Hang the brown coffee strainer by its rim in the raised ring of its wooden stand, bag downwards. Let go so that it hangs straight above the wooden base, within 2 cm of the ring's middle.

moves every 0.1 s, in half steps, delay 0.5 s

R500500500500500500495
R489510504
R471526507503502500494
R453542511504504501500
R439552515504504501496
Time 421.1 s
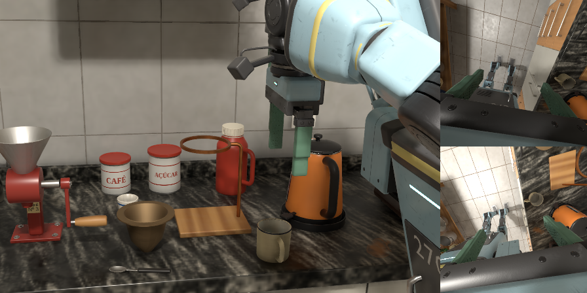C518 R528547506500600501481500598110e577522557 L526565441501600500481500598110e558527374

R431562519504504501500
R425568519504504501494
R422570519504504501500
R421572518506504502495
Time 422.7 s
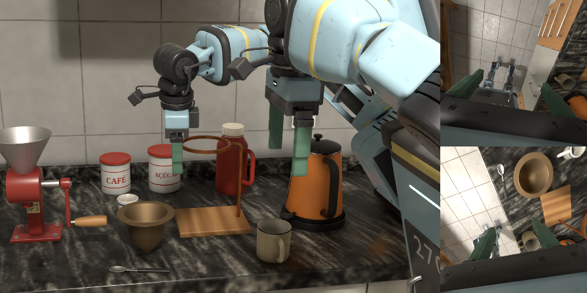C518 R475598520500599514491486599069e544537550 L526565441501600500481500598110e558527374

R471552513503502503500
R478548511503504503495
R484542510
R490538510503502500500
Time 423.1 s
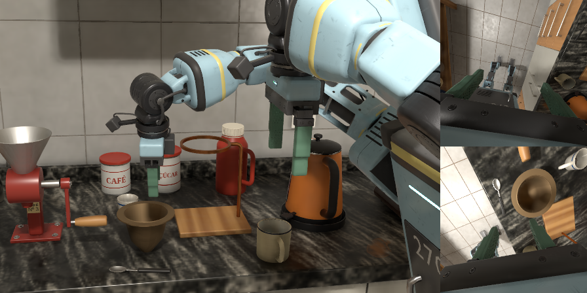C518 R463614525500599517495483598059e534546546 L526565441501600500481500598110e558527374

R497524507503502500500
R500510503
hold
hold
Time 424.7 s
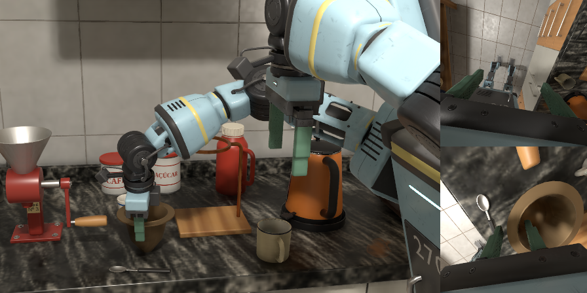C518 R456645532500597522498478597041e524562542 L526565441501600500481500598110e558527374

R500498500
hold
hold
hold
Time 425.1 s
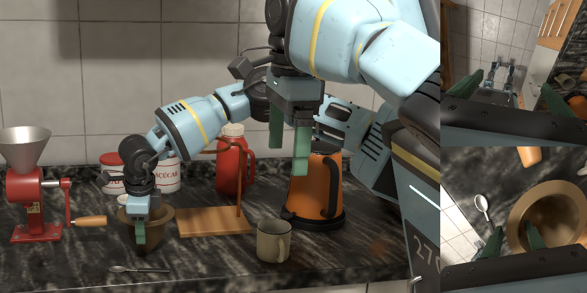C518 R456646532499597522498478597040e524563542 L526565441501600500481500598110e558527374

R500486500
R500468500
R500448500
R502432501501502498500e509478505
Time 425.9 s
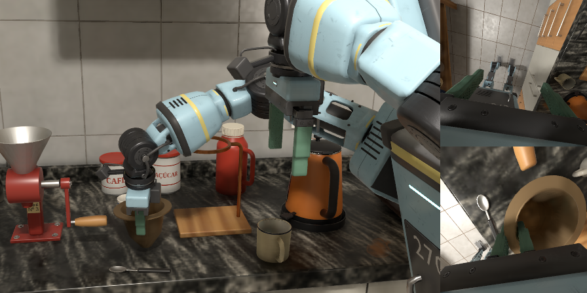C518 R456641532499598522498478598017e525561543 L526565441501600500481500598110e558527374

R510402513500504500500e518480512
R513404519500506500500e515472504
R518406522501506498500
R523406526501504498500
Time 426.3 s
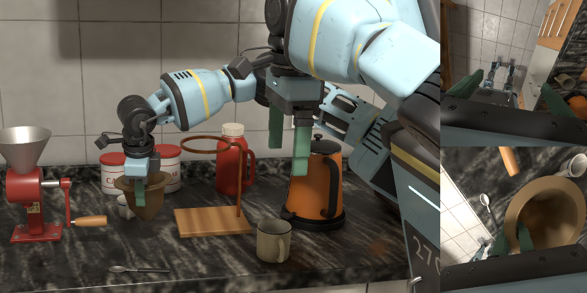C518 R456622533501598521501479598017e528554543 L526565441501600500481500598110e558528374

R529412534501504498500
R538420541500506500500
R545432552500506500500
R553446561501504498500
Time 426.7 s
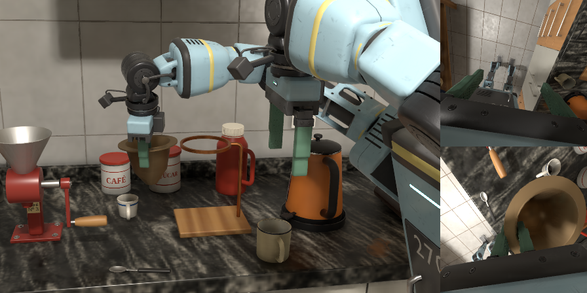C518 R459600536501598521505479598017e532548545 L526565441501600500481500598110e558527374

R560462566501504498500
R563476569500506500500
R558488562
R548496555501504498500
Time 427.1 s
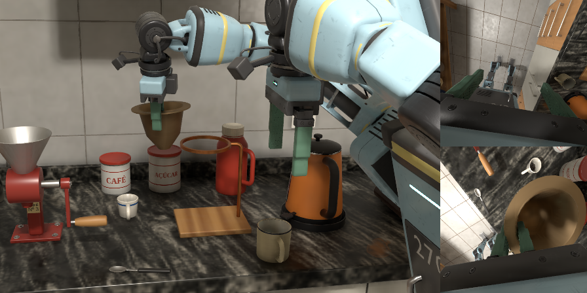C518 R466581544502598521509479597017e538541548 L526565441501600500481500598110e558527374

R536500542501504498500
R524502527501504498500e523502516
R514500514
hold
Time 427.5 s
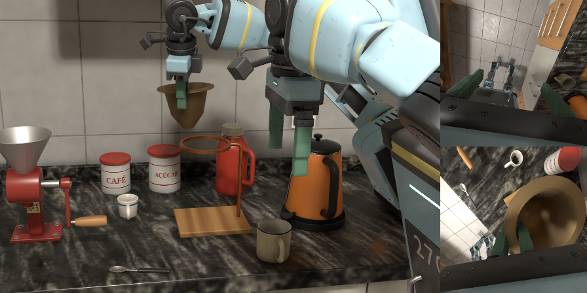C518 R479574559503598521512479597017e550539558 L526565441501600500481500598110e558527374

hold
hold
R503524500500500503500
R506552499501500506500
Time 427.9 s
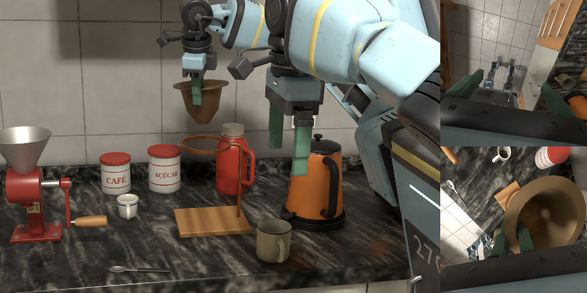C518 R486574567504598521515478597017e557541565 L526565441501600500481500598110e558527374

R507572501501500506500
R507580501502500507500
R506584499502500507500
R503584500501500506500
R502576501
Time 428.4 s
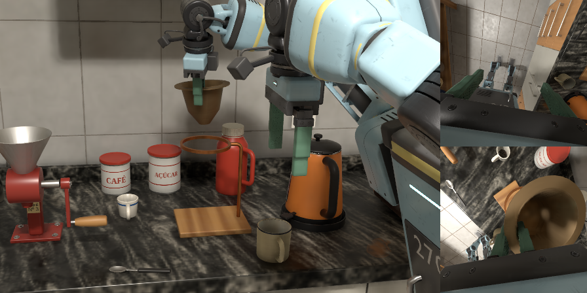C518 R487576567503598522515478596017e559542567 L526565441501600500481500598110e558527374

R502566504502500501500
R501552506502500501500
R501540508
R502528507
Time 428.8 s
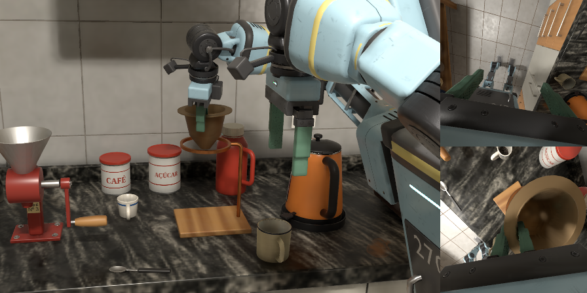C518 R488593567498597523516477596017e563552574 L526565441501600500481500598110e558527374

R502518504e501518506
R499508502
hold
hold
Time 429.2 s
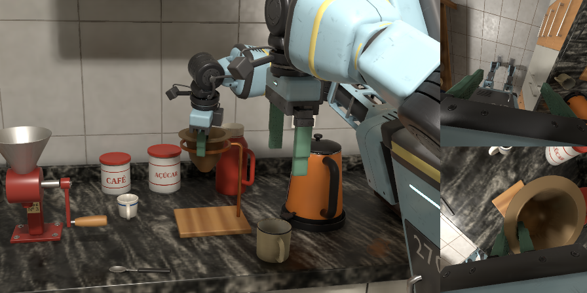C518 R488607568497597524516477596017e564559577 L526565441501600500481500598110e558527374

hold
R500500500500500500527
hold
hold
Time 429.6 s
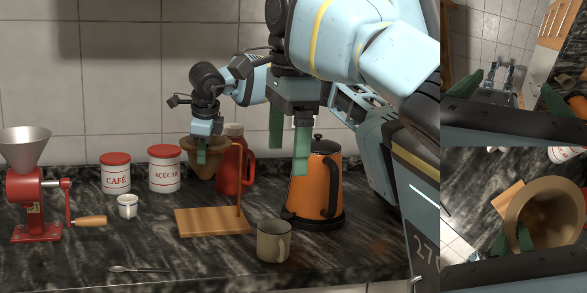C518 R489612569497597524516477596017e564562578 L526565441501600500481500598110e558527374

hold
hold
hold
R500498500500500500511
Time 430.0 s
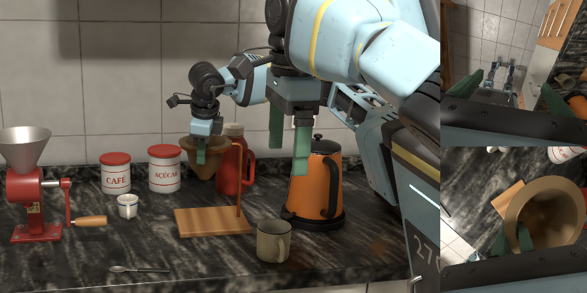C518 R488612569497597524516477596024e564562578 L526565441501600500481500598110e558527374

R501482496
R502460491500500500511
R503442487
R505432481500500500511
R512426476
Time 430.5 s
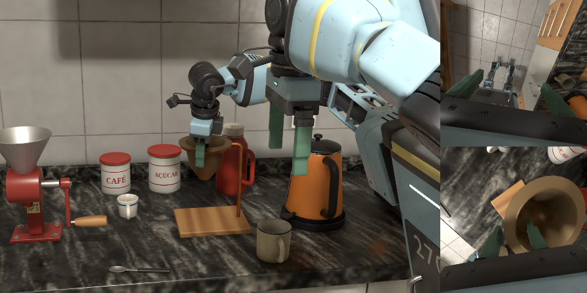C518 R488612569497597524516477596044e564562578 L526565441501600500481500598110e558527374

R520424472500500500511
R532432470
R538448469e519472495
R524472480e514478496
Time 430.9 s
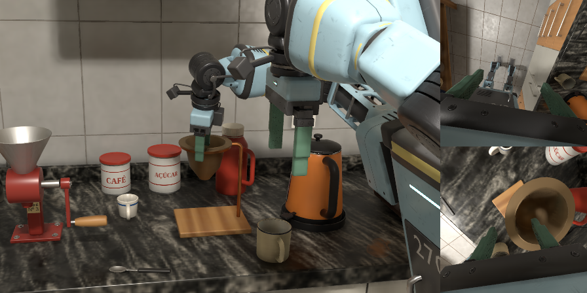C518 R489604567496597524516477596066e564558577 L526565441501600500481500598110e558527374

R508492493
hold
hold
hold
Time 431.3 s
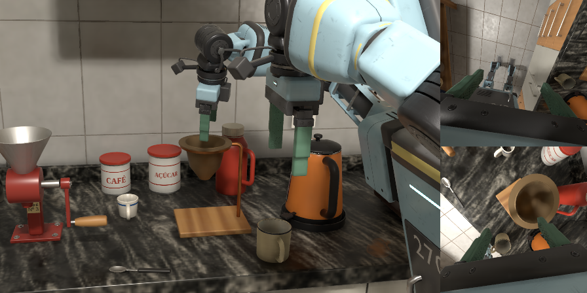C518 R493588561496597524516477596088e566552575 L526565441501600500481500598110e558527374

hold
hold
hold
hold
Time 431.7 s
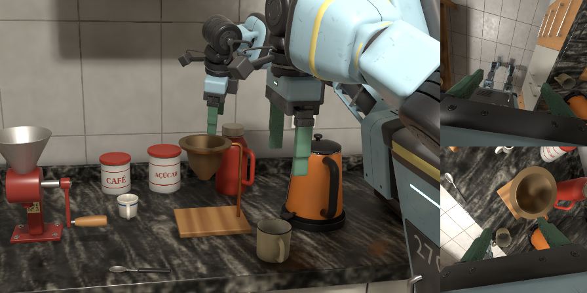C518 R496585559496597524516477596088e568549575 L526565441501600500481500598110e558527374

hold
hold
hold
hold
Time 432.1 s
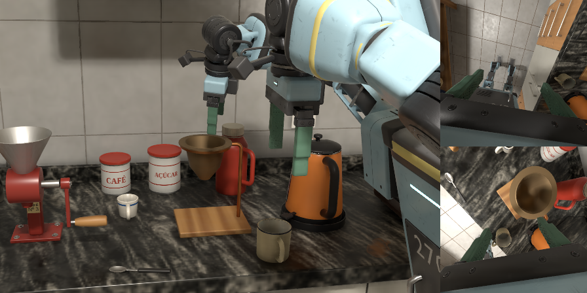C518 R496585559496597524516477596088e568549575 L526565441501600500481500598110e558527374

hold
hold
hold
hold
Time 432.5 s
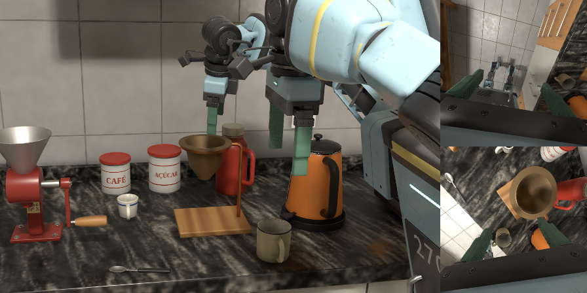C518 R496585559496597524516477596088e568549575 L526565441501600500481500598110e558527374

hold
hold
hold
hold
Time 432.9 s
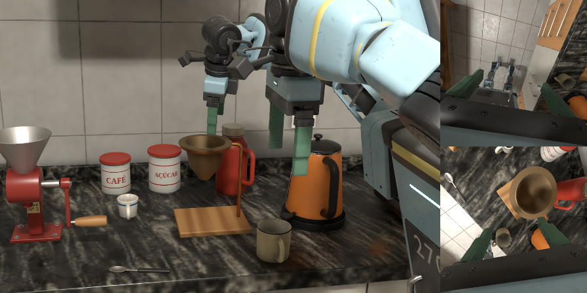C518 R496585559496597524516477596088e568549575 L526565441501600500481500598110e558527374

done
